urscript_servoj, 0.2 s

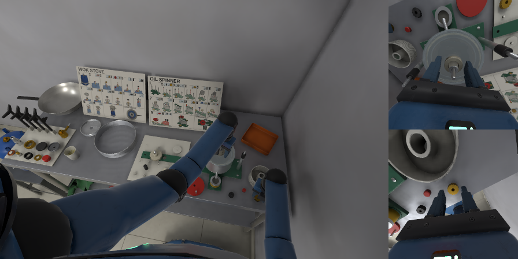R joints 4 -1 85 0 -84 -162, 421 -242 40, 0 0 -100, -38 -92 0, 39. L joints -27 32 62 0 -94 0, 560 -32 167, 0 1 -100, 46 89 0, 56. Torso joints 835. Base. Camera 102 12 951, 58 10 -81, 17 -98 0
servoj([0.0752, -0.0196, 1.4791, -0.0040, -1.4576, -2.8251]) # right
rq_move(150) # right
servoj([-0.4773, 0.5508, 1.0777, -0.0033, -1.6328, 0.0007]) # left
rq_move(104) # left
set_torso([0.835])
set_base([0.000, 0.000, 0.0000])

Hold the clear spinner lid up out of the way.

rq_move(141) # right
servoj([-0.4769, 0.5512, 1.0793, -0.0035, -1.6348, 0.0002]) # left
rq_move(207) # left
set_base([0.000, 0.000, 0.0002])
